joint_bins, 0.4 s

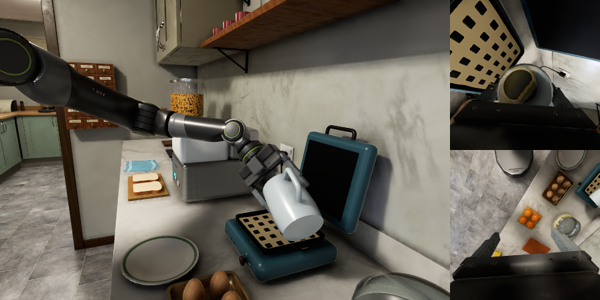R joints 113 -9 12 25 -115 35, 616 96 481, 0 0 -100, 0 100 0, 110. L joints 1 67 81 91 -40 -105, 553 584 163, 77 -16 -62, 64 16 75, 95. Torso joints 857. Camera 708 31 405, -50 84 -23, 86 51 2

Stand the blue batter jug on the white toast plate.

127 128 129 128 128 128 255 121 119 111 194 145 70 197 128
